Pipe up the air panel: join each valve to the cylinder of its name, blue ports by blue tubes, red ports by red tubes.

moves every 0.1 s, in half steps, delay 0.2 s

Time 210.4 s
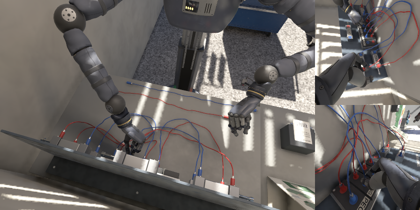C561 R471683295474566430595529492000t521534625i517551625m506545563r490542556l478541551e426593379 L577661310518564426597500524011t515471624i516435625m507457574r490460566l478460559e663616381

R504500513t495497499i498513501m500501507r500498508l501498506
R505496515t496495500i498516501m500499509l501498507 L501500502500498500500
R510476532t498495500i499513499m500499507r500499503l500499505 L504504511500494500500
R512458551500502500500i500505499r500500502l500500503 L503512518500490500500
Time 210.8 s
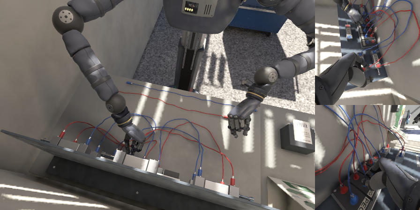C561 R471684296474567430595529492001t517533624i516554626m506544567r490541560l479540554e424595381 L576662309519565426597500524011t515471624i516435625m507457574r490460566l478460559e663615381

R502448566497510499500i500500499m500500501r500500502 L501516523500486500500
R490446574497518497500 L499520523500482500500
R475448573495528497500 L501522525498480501500e488532510
R464452566493534498500r500500501 L503524529498480501500
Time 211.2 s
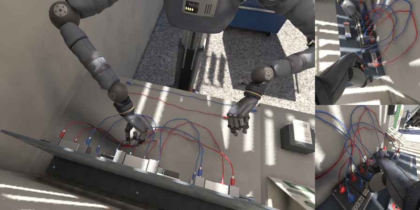C561 R473676306472566430595528489011t515529624i515565625m506543574r490540565l479539559e417597391 L577664312524565428595500531011t515471624i516435625m507457574r490460566l478460559e662619382

R463458564493536498500 L505526530499480498500
R463464564493536498500 L505526530502480499500
R463480562493536498500 L503526529500478500500
R461496563495536497500 L501526529500478500500
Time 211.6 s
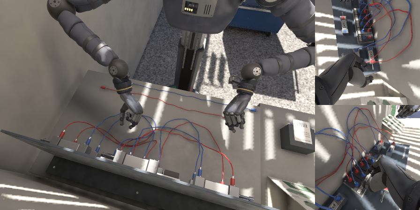C561 R465665323456564437589525463011t515528624i515565625m506543574r490540566l479539560e407601412 L578670319535564432589500546011t515471624i516435625m507457574r490460566l478460559e658628386

R461512563494536495500 L503526529499480498500
R463526562492534496500 L503526529499480498500
R463532562493534498500 L505526528500478500500
R463534562493536498500e499510530 L505526528500478500500
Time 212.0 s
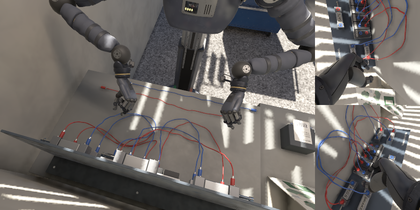C561 R456665337442562447577520439011t515528624i515565625m506543574r490540566l479539560e405603424 L579675325546564438580500560011t515471624i516435625m507457574r490460566l478460559e653637391

R463534562493536498500 L505528528500480500500
R463536562495536497500 L503528529500480500500
R461536563495536497500 L503526530500480500500
R461534563493536498500 L505524528499478498500
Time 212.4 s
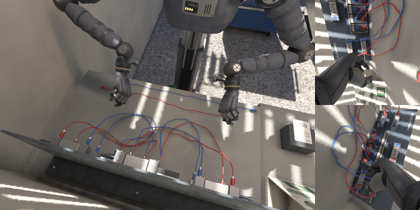C561 R447672351431561461559515420011t515528624i515565625m506543574r490540566l479539560e405606430 L581681332555564446570500571011t515471624i516435625m507457574r490460566l478460559e648644396

R461534563493536498500 L505526528499478498500
R460534561495536497500 L505526528500480500500
R460534561495534497500 L505526528500480500500
R460534561495534497500 L504526526502480499500
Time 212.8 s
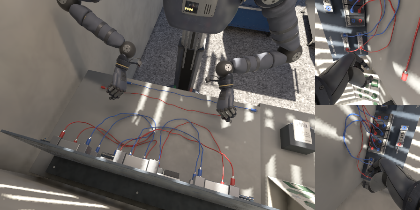C561 R440678364425561475538510408011t515528624i515565625m506543574r490540566l479539560e405608434 L582686337562564454559500581011t515471624i516435625m507457574r490460566l478460559e643649401

R461534563495536497500 L502524527502480499500
R461534563493536498500 L503522524500482500500
R460534561493536498500 L503524522500484500500e481512512
R462534558495534497500 L504526520500484500500
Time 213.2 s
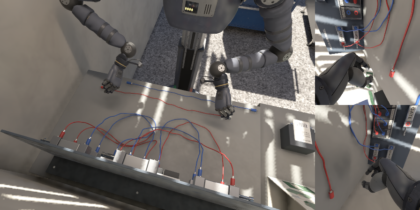C561 R431686378422563493513506401011t515528624i515565625m506543574r490540566l479539560e405609439 L583691344568564465546499589011t515471624i516435625m507457574r490460566l478460559e638653406

R467538550495530497500 L502530512500488500500
R473542540497524499500 L502532508500494500500
R484546524497514499500e507520489 L501528504500498500500
R493542511500506500500 L501522502
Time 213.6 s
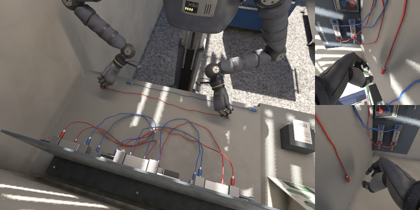C561 R422695392424564511486500401011t515528624i515565625m506543574r490540566l479539560e407613441 L584698348572564473536500593011t515471624i516435625m507457574r490460566l478460559e634656409

R500526500 L500514500
hold
hold
hold
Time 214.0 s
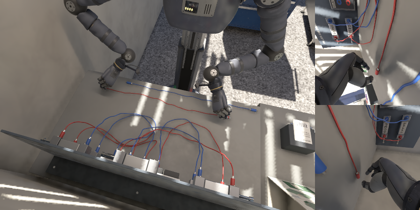C561 R420702394425564514482500402011t515528624i515565625m506543574r490540566l479539560e408616439 L584702349572564473535500594011t515471624i516435625m507457574r490460566l478460559e633656410

hold
hold
R500500500
R500502500 L500502500
R498518501498498501500 L503518503
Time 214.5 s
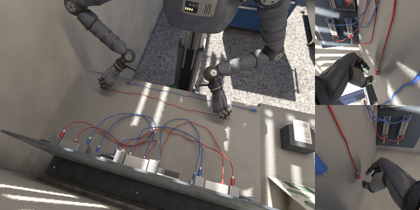C561 R420702394425564514482500402011t515528624i515565625m506543574r490540566l479539560e408616439 L584702349572564473535500594011t515471624i516435625m507457574r490460566l478460559e633656410

R496536499 L504534505
R496538499500498500500 L503536503
R499530498 L500528500
R500516500 L500516500498500501500
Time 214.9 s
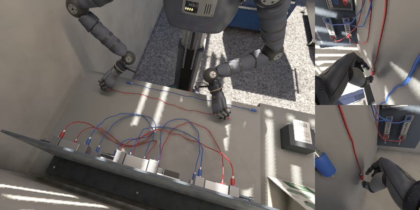C561 R420707394424564513483499401011t515528624i515565625m506543574r490540566l479539560e409618439 L584707349572564473535500594011t515471624i516435625m507457574r490460566l478460559e633656410

hold
Rt501501500
hold
Li499500500
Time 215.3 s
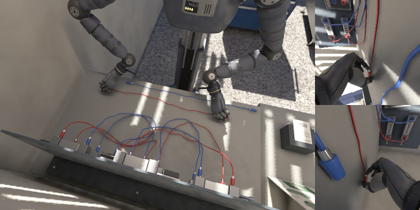C561 R420710394424564512483500401011t514529624i515565625m506543574r490540566l479539560e410620438 L584710349572564472535501594010t514471624i515435625m507457574r490460566l478460559e632657411

Rt502501500
hold
Lt502500500
Rt501505500i500497500 Lt501496500i500503500
Ri500496500 Lt501495500i500504500
Rt501506500i500495500 Lt501495500i501505500
Rt501505500i501495500 Lt501495500i501506500
Rt501505500i501494500 Lt501495500i501506500
R501502502t501505500i501493500 Lt501495500i501507500
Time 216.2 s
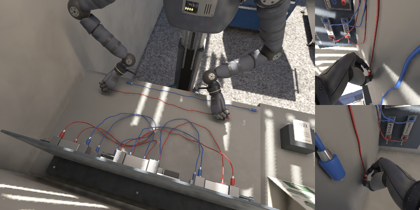C561 R420710394424564512483499401005t514533625i515563626m506543574r490540566l479539560e410620438 L584709349572564472535501594005t514467624i515437626m507457574r490460566l478460559e632657411

Rt501502499i501496499 Lt501497499i501506498
Rt501508497i502490496m500500499r500500499l500500499 Lt501491497i502512496m500500498r500500498l501500499
Rt502514495i503484494m500500497r500500497l501500497 Lt502484494i503518493m500500497r500500497l501500497
Rt502517494i503481493 Lt502483494i503519493m500500497
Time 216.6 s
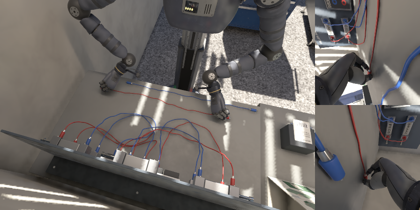C561 R420710394424564512483499401002t515536624i515561626m506544574r490540566l479539560e410620438 L584709349572564472535501594002t515465625i515440626m507457574r490460566l478460559e632657411

Rm500500497r500500497l501501497 Lt502482494i504520493m500500497r500500497l501500498
Rm500500497r500500497l501500497 Lt502483494m500500497r500500497l500500498
Rm500500497l501500498 Lm500500497l500500498
Rm500500497r500500497l500500498 Lm500500497r500500497l500500498
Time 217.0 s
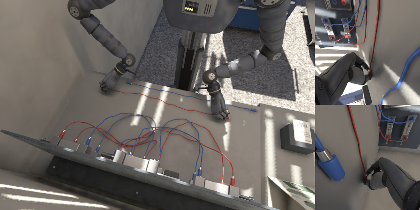C561 R420710394424564512483499401000t515537624i515560626m507544570r490540562l479539556e410620438 L584709349572564472535501594000t515464624i517441626m507457570r491460562l479460556e632657411

hold
R501500502m500500497r500501497l500500498 L499504504t503483494i501519492m500500497r500499497l500499498
R501482502502496499500 L499486504504504499500
R500462500502492499500m500500497r500501498l500501498 L500462500504510499500
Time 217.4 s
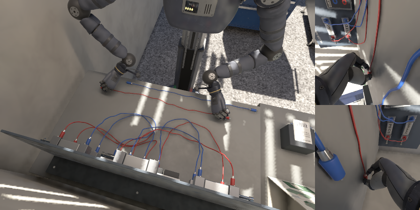C561 R420710394424564512483499401000t515537624i515560626m507544567r490540559l479539554e410620438 L584709349572564472535502594000t514464624i518441626m507457567r491460559l479460554e632657411

R503450495500484500500t501512496i502487496m500500497 L494446495502520499500t503488496i502513495m500499498r499499499l500499498e534480481
R511448488503476501500t501507498i501492498m500501498r500501499 L484442490501528497500t503492497i502509497
R524448469504470501500l500501499 L467446475503534497500i501509497r499499499l500499499
R534450447503468501500r499502499 L449452459503536497500r500498499
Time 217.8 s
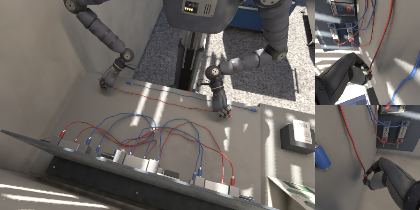C561 R420702393424564506492500400001t515537624i515560626m507544564r490541557l478540552e407615441 L583701348569564466545499589001t515465624i516441626m507456564r490459557l478459551e636655409

R540454435503466501500l500501500 L441454453503536497500i501508498
R542456432504466501500 L439454454503536497500t501488497i502510497
R544456432504466501500t501509497i502490497 L442454455503536497500t501487496i502512496
R544454434503468501500t501511497i502488496 L443454457504536499500t501485496i502514495
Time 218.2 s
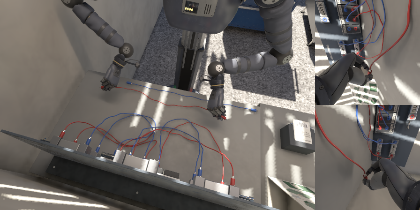C561 R428691381424564489517503401002t515536624i515560626m507545563r490543556l478541551e405609442 L572690339559563450567496574002t516465624i516441626m507455563r490457556l478458551e638653401

R544454434503468501500t501512496i502487495 L444454455504536499500t501484495i502516494e493488437
R544454434503466501500t502514495i502485495e495486478 L443452453504536499500t502482494i503517494e492484433
R544454432503466501500t502516494i502485494 L443454453503536497500t502482493i503518493e488482435
R544454432504468501500t502518494i503483494 L441454453503536497500
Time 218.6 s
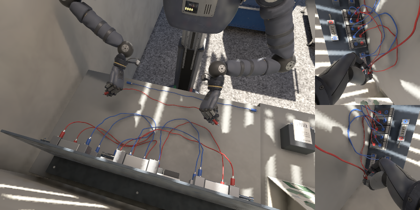C561 R439680364428563470543507410001t514536624i516559626m507545563r490543556l478542551e404605437 L557679328543564436586492550001t515464625i516441626m507455563r490457556l478458551e635651385

R542456432504468499500m500500499 L441456453504536499500m500499499
R542454434502466499500 L443458453502536499500
R542454432503466501500 L444460455502536499500
R542454432504466501500 L444464455504536499500
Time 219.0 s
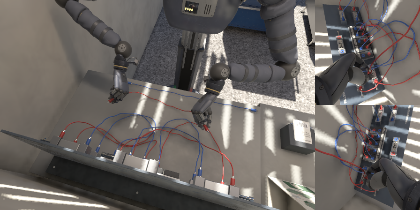C561 R448670349437564455564509423001t514537624i516560626m507545563r490543556l478542551e404603432 L543669317526564428596489525001t516464624i516441626m507455563r490457556l478458551e631646372

R541454431504468501500 L443468453503536497500
R542454432503468501500 L443476453503536497500
R542454432503466501500e505474448 L446508456504534499500
R542454432504466501500 L454546462504530499500
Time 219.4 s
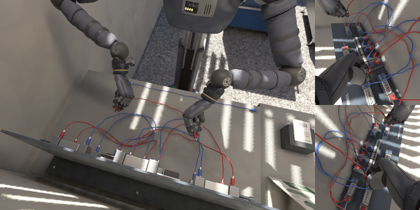C561 R458660333449564443580512441001t514537624i516560626m507545562r490543556l478542551e404601423 L530662307508565425599487499002t516464624i516441626m507454562r490457556l478458551e626638358

R542454432504466501500 L463578470502524499500
R541456431504468499500 L469594476502520499500
R538462427502470499500 L473600475502518499500
R532472427503472501500 L476596470502516499500
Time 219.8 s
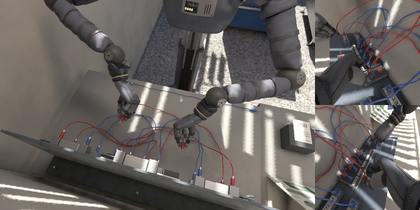C561 R467650318464566434592514464001t514537624i516560626m507545562r490543556l478542551e406593410 L521676300495567426597486480002t516464624i516441626m507454562r490457556l478458551e621637355

R518488429503478501500 L477580461502512499500
R504502434502488499500t503514495i502485495 L479562454
R496512447502494499500t503516494i503483494e521480460 L484542455500504500500
R492514463t503511496i502488496l500500499 L489526464
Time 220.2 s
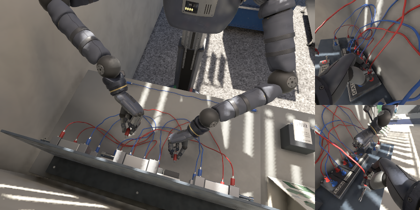C561 R472647304474566430596515478001t514537624i516560626m507545562r490543556l478542551e410588400 L516692293489567427595485472002t516464624i516441626m507454562r490457556l478458551e615638352

R496508480t502508497i501492497 L495510478
Rm500500501l501500500 Lt500488496i502513495
Lt500492498i502509497
Rt501508498i501492498
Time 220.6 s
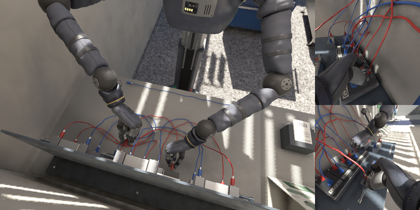C561 R471649296475567430597515480002t515536624i516560626m507545562r490543556l478542551e414585393 L514697286488567427594485471002t516464624i516441626m507454562r490457556l478458551e608635348

Lm500501501
hold
hold
hold
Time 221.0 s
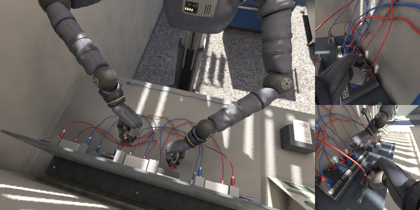C561 R471649297475567430597515480002t516536624i515560626m507545563r489543556l478542551e414585393 L514697286488567427594485471002t515465625i516441626m507455563r490457556l478458551e608635348

R501500502
hold
hold
hold
R500500500
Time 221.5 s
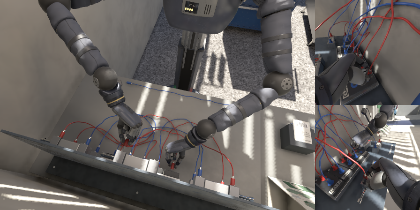C561 R471649297475567430597515480002t516536624i515560626m507545563r489543556l478542551e414585393 L514697286488567427594485471002t515465625i516441626m507455563r490457556l478458551e608635348

Rt500510497i502490497l500500501 L499500498t501488496i501510497r500500501l500500501
R500500494502496499500t501514495i503486495 L496494493496496501500t502484494i502514495
R498496486502494499500i503485495 L494488487492492502500i502515495
R497494484502496499500t501515495i502485495 L494492487494494502500t502485495r500500499l501500499
R498498488l500500499 L498496488
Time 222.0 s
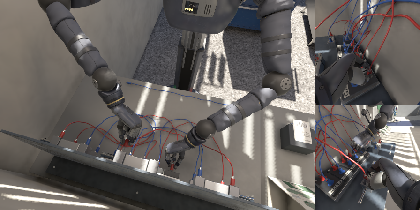C561 R471649295477568430597515482001t515536624i517560626m507545563r489543556l478542552e415583392 L513696285489565425595485474001t515464624i516441626m507455563r490457557l478458552e607637349

R496500489500498500500 L498500488498502501500
R494500489 L500500487
R495500491 L501498489
R497500490498502501500t502516494i502484494m500500499 L501500489500502500500t502482494i503518493m500499499
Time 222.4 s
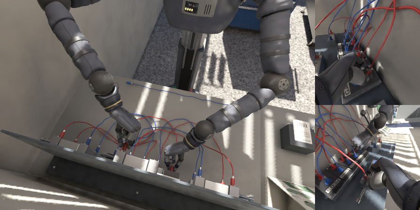C561 R470649293478568430598515483001t515537624i516560626m507545563r489543556l478542551e416582390 L513696283489564424595485474001t516464624i516441626m507455563r490457556l479458551e606636348

R496502489498504501500t502519493i503481492l501500500 L500502487t501479492i503522491
R496502487t503521492i504478491 L502502485t502476490i504524489
R495502485500504500500t502524490i504475489 L501502483t502474489i505527488
R495504483498504501500t502527488i501472487 L502500479497500499500t503471487i506529486
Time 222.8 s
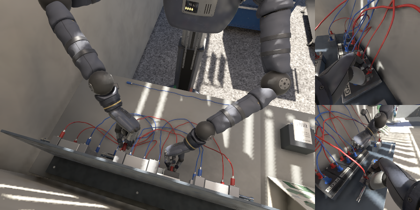C561 R470648293477567430597515482000t516537624i520559626m507545562r489543556l478542551e416583390 L513696282488564424595486473001t516464624i516441626m507455562r490457556l479458551e606635347

R497506482t503530486i498471485e506498492 L501500477497502499500t502470486i506530485
R495504477t506530486e506494492 L502502474
R495502477500502500500
L503504476500500500500
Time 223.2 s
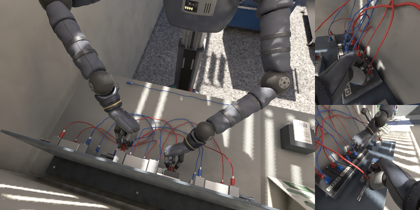C561 R469649292476567430597515480000t514537624i517559625m507545562r489543556l478542551e417582389 L513695282487564424595485471000t518463624i516441626m507455562r490457556l479458551e605634346

R493504479
hold
hold
hold
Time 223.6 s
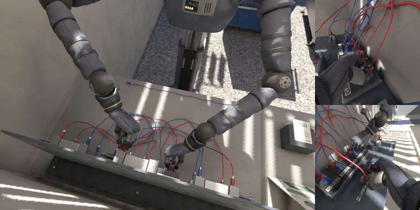C561 R470649292475567430597515480000t516537624i517559625m507545562r489543556l478542551e417582389 L513695281487564425594485471000t518463624i516441626m507455562r490457556l479458551e605633346

hold
hold
Lt500471486i506531484
L504502474
hold
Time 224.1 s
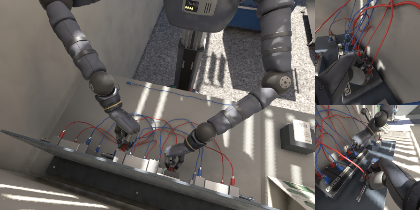C561 R470649292475567430597515480000t516537624i517559625m507545562r489543556l478542551e417582388 L513695281487564425594485471000t517463624i516441626m507455562r490457556l479458551e605633346

hold
Lt501471486
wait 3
R498502492t502516494i501485494 L503502489t500485495i503517494
R501500504t500499500i500499500 L501500502500500500500t500501500i500501500
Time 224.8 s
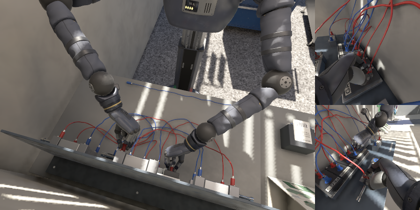C561 R470649292475567430597515480000t516537624i517559625m507545562r489543556l478542551e417582388 L513695281487564425594485471000t518463624i516441626m507454562r490457556l479458551e605633345

R501502504500500500500t500499500i500501500 L501502502t500501500i500499500
Rt501498500i501502500 L503500501t500502500i499497500
Rt500497500i500503500 Lt500502499i499497499
R501500504t500494500i499505500m500499503r500499502l500499501 L501500504t499505499i499496499m500500502r500501502l500501501
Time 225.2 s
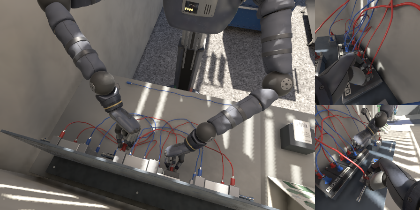C561 R470649292475567430597515480004t515535624i517561626m507545562r489543556l478542551e416583390 L513695281487565425594485471004t518465624i516439626m507454562r490457556l479458551e607634346

R505504509498502501500m500498507r500500504l501497503 L500504508500496500500t499505500m500503504r500503503l501503503
R507506515496504501500t500497500i499501500m500498507r500499504l501498505 L501508516498494501500t498504501i500498500m499502508r500502506l500502505
R508508520494504502500m499500506r501497504 L503510522498494501500m499501504r500501504
R509506522492506502500i499499500m499501505r501498504 L505508522498494501500i500501500m500500503l500500502
